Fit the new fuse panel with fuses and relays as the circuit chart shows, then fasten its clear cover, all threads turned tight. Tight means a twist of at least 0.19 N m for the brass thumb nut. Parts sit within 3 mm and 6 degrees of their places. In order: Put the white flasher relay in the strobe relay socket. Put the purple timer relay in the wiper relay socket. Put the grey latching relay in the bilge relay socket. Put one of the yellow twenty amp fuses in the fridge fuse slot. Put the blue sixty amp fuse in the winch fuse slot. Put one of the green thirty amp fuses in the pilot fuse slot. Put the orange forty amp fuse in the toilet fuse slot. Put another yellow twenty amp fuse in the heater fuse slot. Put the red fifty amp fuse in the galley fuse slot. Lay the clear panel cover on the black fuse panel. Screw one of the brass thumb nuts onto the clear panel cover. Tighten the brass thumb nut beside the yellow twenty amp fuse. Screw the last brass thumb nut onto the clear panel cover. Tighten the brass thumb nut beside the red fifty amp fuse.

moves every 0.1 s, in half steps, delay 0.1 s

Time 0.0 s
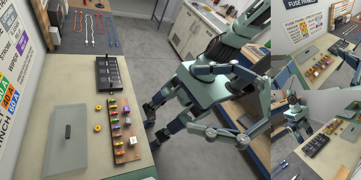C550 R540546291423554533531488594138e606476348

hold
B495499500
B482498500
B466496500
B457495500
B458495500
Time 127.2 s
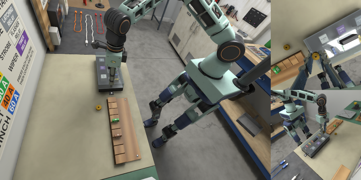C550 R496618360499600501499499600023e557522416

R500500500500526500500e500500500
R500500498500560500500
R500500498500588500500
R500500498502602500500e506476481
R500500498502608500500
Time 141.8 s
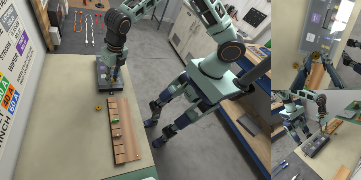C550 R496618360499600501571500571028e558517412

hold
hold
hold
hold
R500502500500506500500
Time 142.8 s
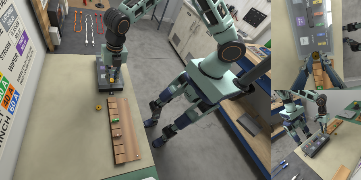C550 R496618360500600500596500527022e559514409

R502502500502600500500
R502502500502602500500
R504502500502600500500
R504502500502600498500e505484474
R504502500502600498500
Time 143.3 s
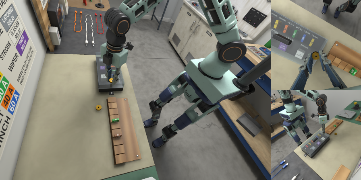C550 R495618360499600500578501438022e561508402

R504502500502600498500
R506502499502602498500
R506502499502602498500e506488470
R506502499502602498500
R506504497502600498500
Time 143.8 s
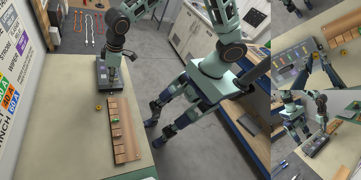C550 R495618360499600500495500400022e563504395

R506504497502598498500
R506504497502580498500
R506504497502558498500e502498484
R505504495502532498500
hold
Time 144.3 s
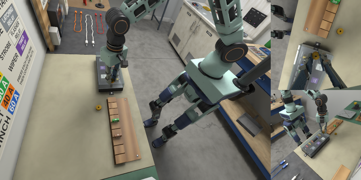C550 R495618360499600501430499429022e564502388

R505504495500500498500
hold
R505504495500500498500
R505504495500512498500
R505504495500524498500
R505504495500530498500
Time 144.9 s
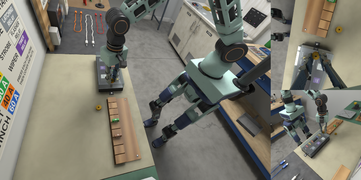C550 R495618360499600501426499433022e564501387

R505504495500532498500
R505504495500532498500
R505504495500532498500
R505504495500532498500
R505504495500532498500
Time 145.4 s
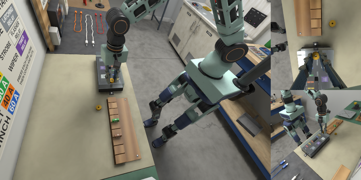C550 R495618360499600500409499458022e565501385

R505504495502532498500
R505504495502532498500
R505504495500534498500
R503504494500534498500
R503504494500526498500
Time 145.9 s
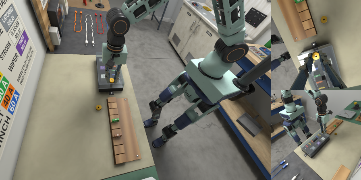C550 R495618360499600501401499486022e566500382

R503504494500518498500
R503504494500514498500e498502502
R503504494500514498500
R503504494500514498500
R503504494500514498500
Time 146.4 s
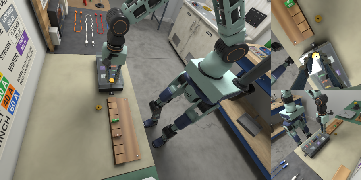C550 R495618360499600501400499501022e566500381

R500500500500498500500
hold
hold
hold
hold
R500500498500506500500
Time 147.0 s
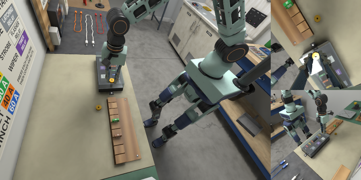C550 R495618360499600501400499503022e566500381

R500500498500512500500
R500500498500518500500
R500500500500520500500
R500500500500522500500
R500500500500520500500
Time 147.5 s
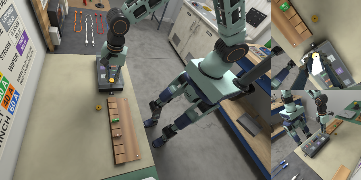C550 R495618360499600501401499512022e566500380

R500500500500514500500
hold
hold
R500500500500506500517
hold
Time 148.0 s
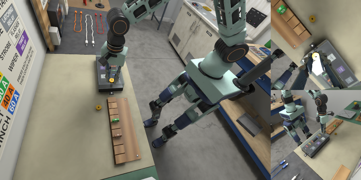C550 R495618360499600501402498518023e566500379

hold
hold
hold
hold
R498492500
R498474498
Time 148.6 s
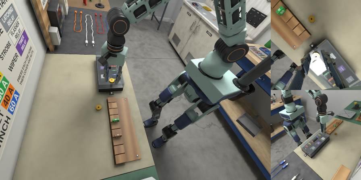C550 R495618360499600501402498520040e566499379

R496462485500480500506
R492466471500448498500
R487480458500422498500
R484492454500410498500e479522505
R484498450498404500500e475526507
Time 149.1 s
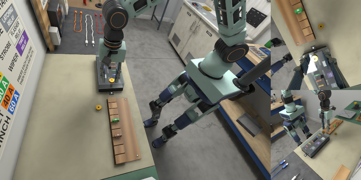C550 R493610353499600501403499478046e567499379

R482500449498402500500e473528503
R484500450498404498500
R484502450498404498500
R484502450498402500500
R484502450498404500500
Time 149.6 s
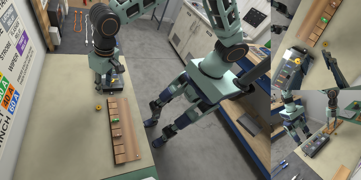C550 R488610340500600501459501409046e559507379

R484506452498404500500
R485518458496404500500e472544495
R490532467496404500500e474546501
R494542483498408500500
R497546492498428502500
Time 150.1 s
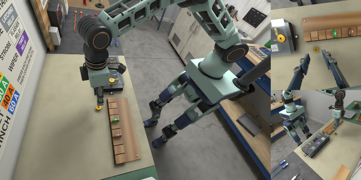C550 R484615329501600500546500411046e552519377

R498544498498460502500
R500532500500486500500
R500514500
hold
hold
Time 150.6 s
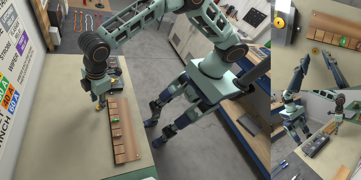C550 R484623328501600500568500426046e550524377

hold
hold
R500514502
R501528504498500500500
R501538504
R500540504
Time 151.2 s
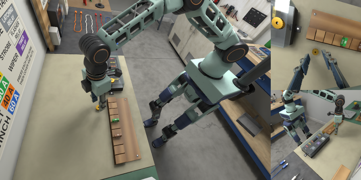C550 R484626328501600500568500426046e549525377

R500536500
R500524498
R500512500
hold
hold
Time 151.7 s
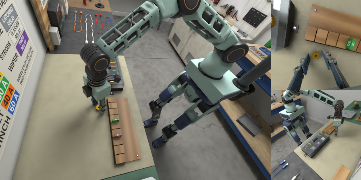C550 R484634329501600500568499426046e548529377

R500500500500500500460
R500500500500500500460
R500500500500500500460
R500500500500500500463
hold
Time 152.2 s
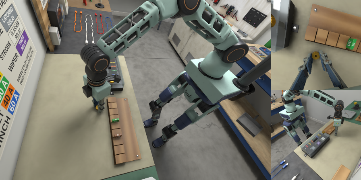C550 R484634329500600500568499426025e548529377

hold
hold
hold
hold
hold
R500476500500500502500
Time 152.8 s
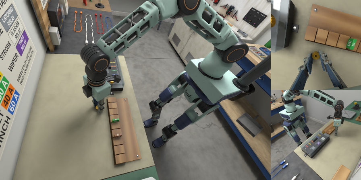C550 R484634329500600500568499426024e548529377

R500450500500496502500
R500422500502480502500e513466512
R499410506502460500500
R498414532500444500500
R496434562500436500500
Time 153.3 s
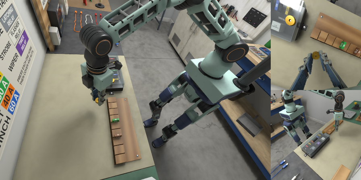C550 R484617330499600500582501442024e551521379

R493462586500434500500
R494488596500434500500
R495500602500434500500
R493500606500432498500e510504578
R493500604500432498500e510510578
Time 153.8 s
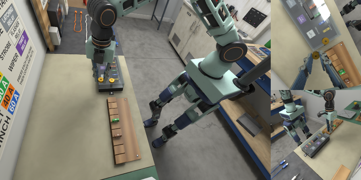C550 R483610355498600500600502501024e555515397

R493502604500432500500
R495500604500432500500
R495500604500432500500
R493500604500432500500
R493500602502434500500
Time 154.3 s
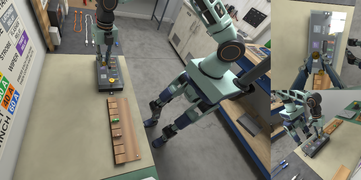C550 R483610383499600500580501560024e560517417

R493500602502434500500e519524559
R495500602500436500500
R494500598500454500500
R496502584500474500500
R497510558
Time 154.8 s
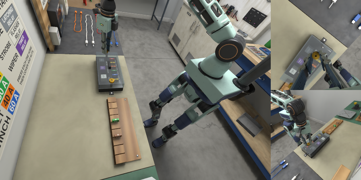C550 R482610411499600500539500592024e565523432

R498516534
R499512512
R500504502
hold
hold
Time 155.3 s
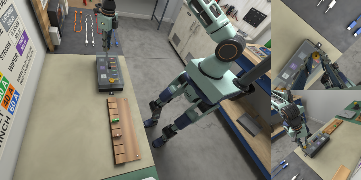C550 R482612417499600500537500593024e566525435

hold
R500504500
R502506502
R502508500
R502506500
R502508498
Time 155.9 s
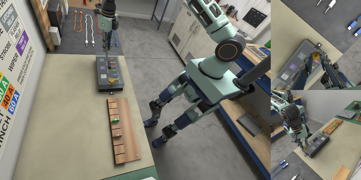C550 R482614417499600500537500593024e566525435

R502508498
R502508500
R502506500
R500508500
R498510500
